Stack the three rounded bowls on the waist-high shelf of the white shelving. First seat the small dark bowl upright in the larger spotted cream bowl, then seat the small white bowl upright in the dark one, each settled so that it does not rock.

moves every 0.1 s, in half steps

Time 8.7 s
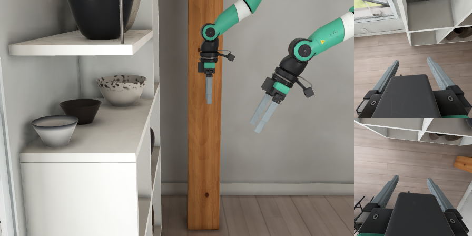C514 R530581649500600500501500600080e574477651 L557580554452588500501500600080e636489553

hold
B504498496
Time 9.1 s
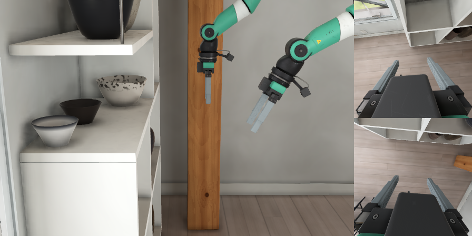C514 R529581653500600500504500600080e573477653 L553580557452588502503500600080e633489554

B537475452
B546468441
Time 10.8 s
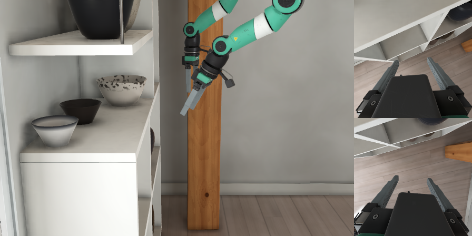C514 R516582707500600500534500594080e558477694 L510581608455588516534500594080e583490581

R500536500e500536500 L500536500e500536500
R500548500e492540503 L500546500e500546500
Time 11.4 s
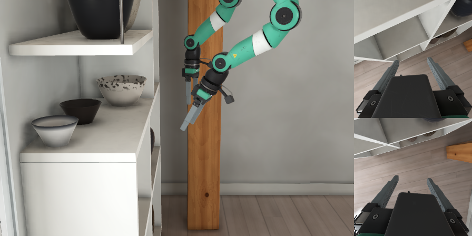C514 R516596707499600500534500594080e554486695 L510595608455588517534500594080e582502581

R498562500e500558500 L500558500e500558500
R498560500e500558500 L500556500e500558500
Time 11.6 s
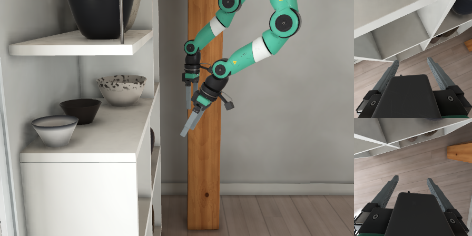C514 R516601707499600500534500594080e554491695 L509600608455588517534500594080e582507581

R498558500e500558500 L500556500e500558500
R500562500e500558500 L500560500e498558500
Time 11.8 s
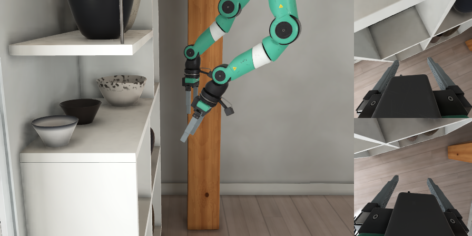C514 R516604707499600500534500594080e554496695 L510604608455588516534500594080e583512581

R498562500e502558500 L500560500e498558500
R500562500e502558500 L500560500e498558500
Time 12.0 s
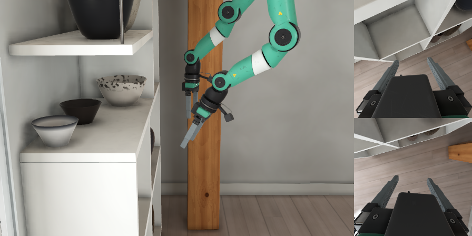C514 R516611707499600500534500594080e554501695 L510610608455588517534500594080e582517581

R498560500e500558500 L500558500e500558500
R498560500e500558500 L500560500e498558500
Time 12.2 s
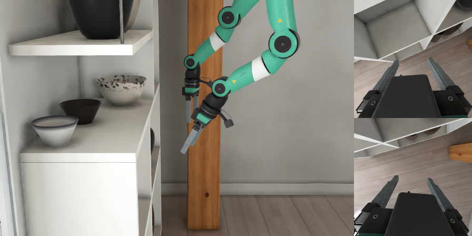C514 R516616707499600500534500594080e554506695 L510615608455588517534500594080e582522581

R498558500e500558500 L500556500e500558500
R498562500e502558500 L500560500e498558500
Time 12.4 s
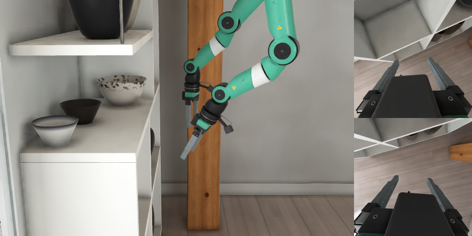C514 R516621707499600500534500594080e554510695 L510620608455588517534500594080e582527581

R498560500e502558500 L500558500e500558500
R498562500e502558500 L500560500e498558500
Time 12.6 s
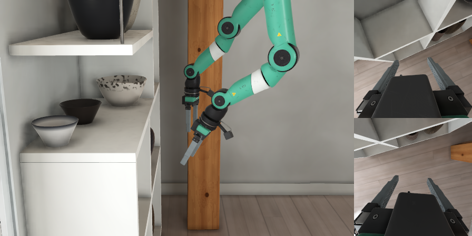C514 R516626707499600500534500594080e554516695 L510625608455588516534500594080e582532581

R500560502e500558500 L500558500e500558500
R500558502e502560500 L500556500e502558500
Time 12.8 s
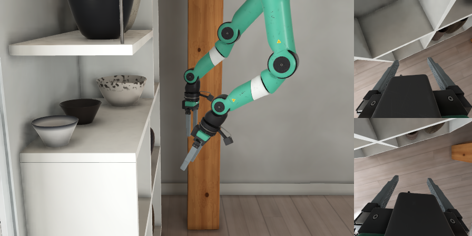C514 R516631707499600500534500594080e554521695 L509630608455588517534500594080e582537581

R500550502e523578494 L500548500e506556497
R498540500e533576491 L500538500e506548497
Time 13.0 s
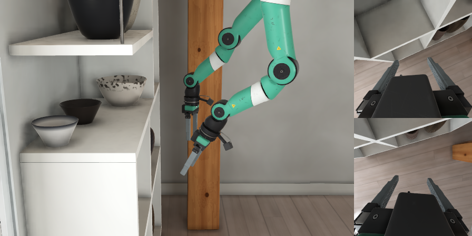C514 R516635707500600500534500594080e554526695 L509634608455588517534500594080e583542581

R500526498e527556492 L500524500e504532497
hold
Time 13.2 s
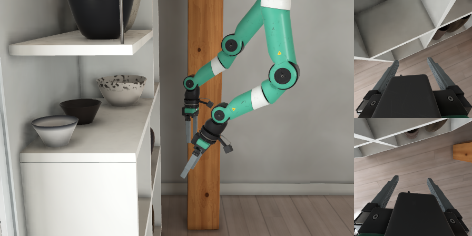C514 R516637707500600500534500594080e558532694 L510636608455588516534500594080e583545581

hold
L500502500
hold
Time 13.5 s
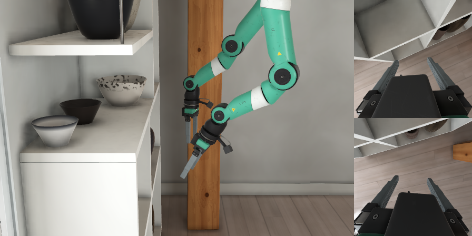C514 R516637707500600500534500594080e558533694 L509636608455588516534500594080e583546581

hold
L491484507503504508497
L480462513504506516492
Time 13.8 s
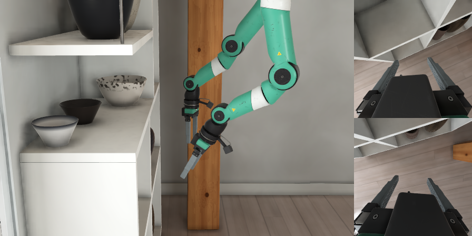C514 R516637707500600500534500594080e558533694 L509636608454587517535500594080e584546581

L467438523506510525500
L458422529507514533487
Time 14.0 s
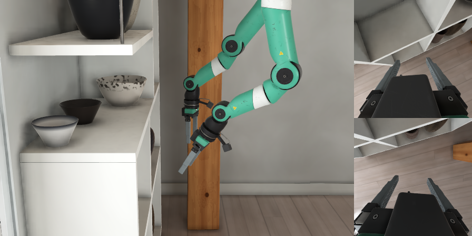C514 R516637707500600500534500594080e558533694 L507631610449584519537501593072e586545580

L453408534510516537500
L451400534510516541494
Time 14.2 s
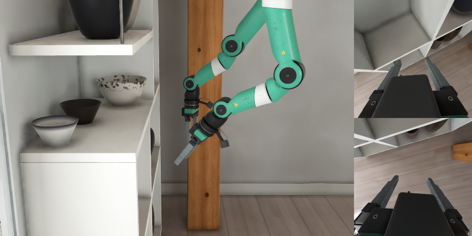C514 R516637707500600500534500594080e558533694 L503624613442578524541502591066e588544579

L449394536509516543500
L451392536509516545494
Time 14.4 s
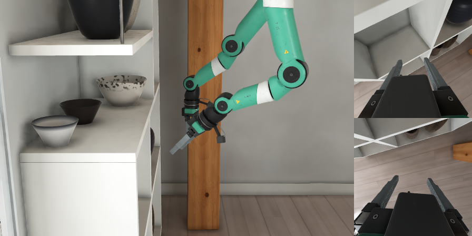C514 R516637707500600500534500594080e558533694 L499615615434570529545505589060e590544578

L451388536507516545500
L453388536507514545494
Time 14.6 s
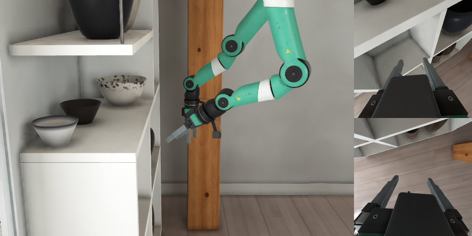C514 R516637707500600500534500594080e558533694 L496608618429563532547508588054e591543578

L451386534505512548500
L451386536505512548493
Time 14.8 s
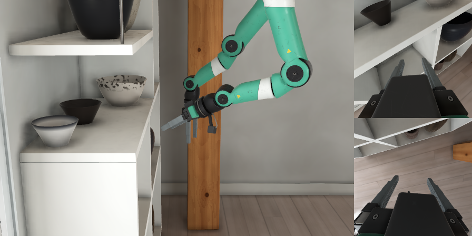C514 R516637707500600500534500594080e558533694 L491596621422550537550514586048e592543577

L447384535505510546500
L438384534504508542493
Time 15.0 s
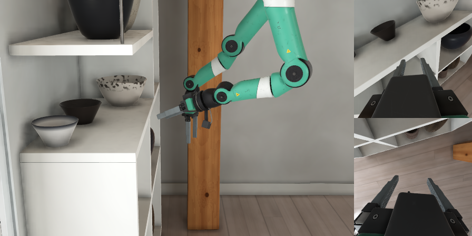C514 R516637707500600500534500594080e558533694 L487587624417538540550520584041e591543577

L424398532507504531500
L408414530505500521500
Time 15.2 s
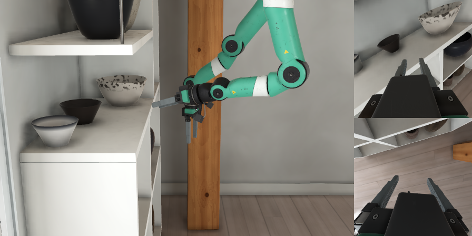C514 R516637707500600500534500594080e558533694 L481577627414529542549524584034e589544578

L391440529497500509500
L379460527486502500500
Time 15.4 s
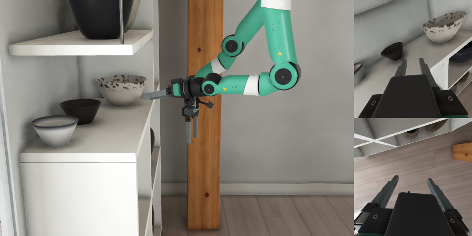C514 R516637707500600500534500594080e558533694 L472572629413525542548525584034e582546581

L370476524475502494500
L370486522468502491497
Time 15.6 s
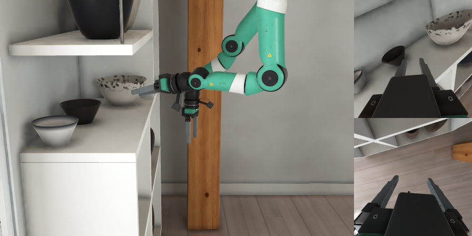C514 R516637707500600500534500594080e558533694 L462569632414528541549530582034e572548585

L373492518462502488500
L383498514461502486500
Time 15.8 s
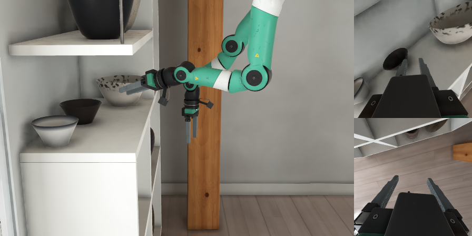C514 R516637707500600500534500594080e558533694 L453568633414533540550535579031e561548589

L405502511463502485500
L428506507468504487500
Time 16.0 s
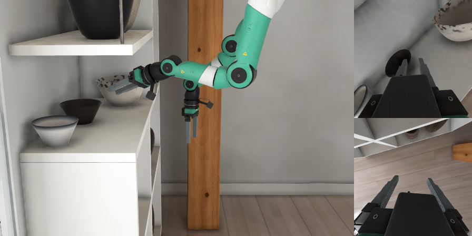C514 R516637707500600500534500594080e558533694 L441568635416542535553543573031e550546593

L454508503474504490500
L470506501478504491500
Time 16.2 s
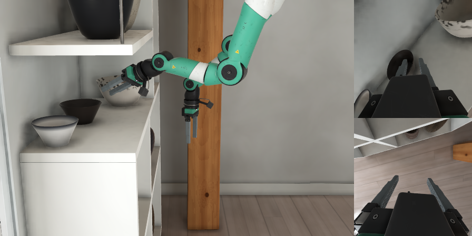C514 R516637707500600500534500594080e558533694 L437569635418547533555546570031e544544595

L484504500
hold
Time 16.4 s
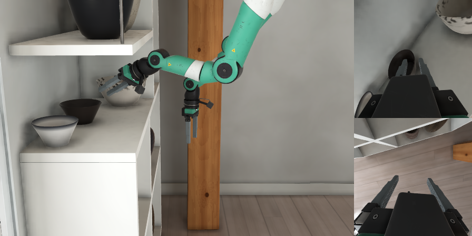C514 R516637707500600500534500594080e558533694 L435569635420551531557550566031e541543596

hold
hold
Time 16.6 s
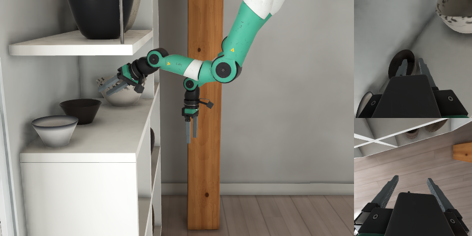C514 R516637707500600500534500594080e558533694 L434569635420552530557550566031e541543596

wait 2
L486520500497500494500
L472540500494500489500
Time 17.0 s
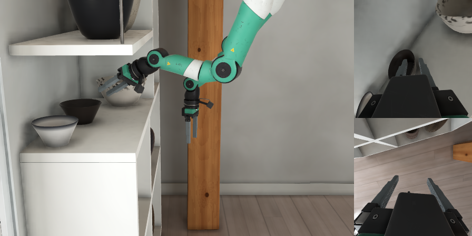C514 R516637707500600500534500594080e558533694 L434570635420552530557550565031e541543596

L460552502493498483500
L460552502493498483500
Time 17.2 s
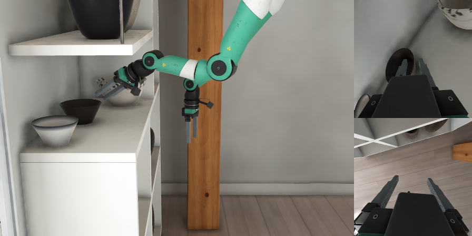C514 R516637707500600500534500594080e558533694 L432573635422555529559549565031e536541598

L466544501496498484500
L474536500496500488469
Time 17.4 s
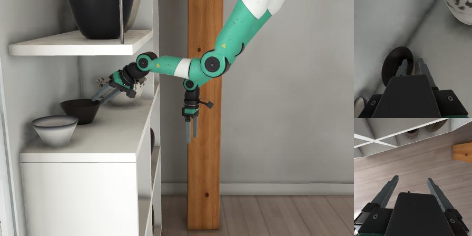C514 R516637707500600500534500594080e558533694 L428579636425560528561547564031e531538599

L484522500
hold
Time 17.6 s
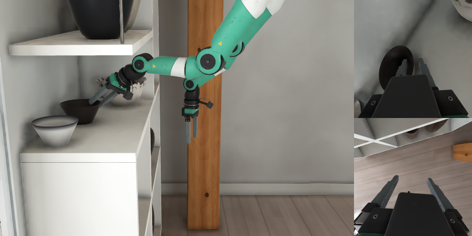C514 R516637707500600500534500594080e558533694 L426581636427562527562545564031e528536600

L498504500
hold
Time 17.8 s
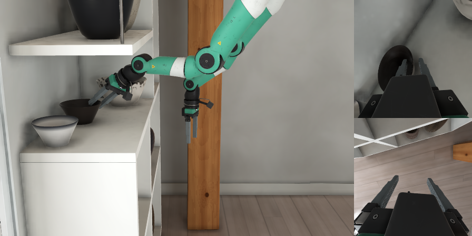C514 R516637707500600500534500594080e558533694 L426582636427563527563545564031e528536600

hold
hold
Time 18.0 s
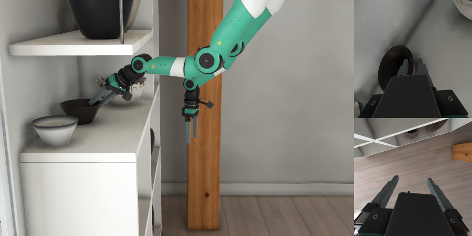C514 R516637707500600500534500594080e558533694 L425582636427563527562545564019e528536600

hold
hold
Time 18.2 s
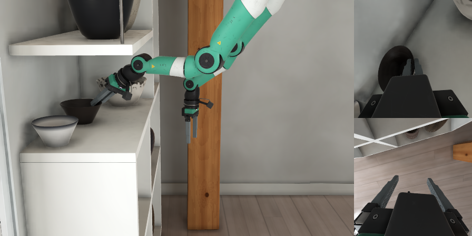C514 R516637707500600500534500594080e558533694 L425581636427563527562545564008e528536600

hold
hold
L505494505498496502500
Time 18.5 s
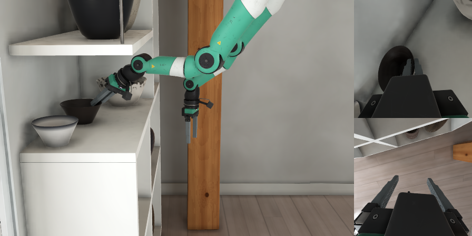C514 R516637707500600500534500594080e558533694 L425581636427563527562545563007e528536600

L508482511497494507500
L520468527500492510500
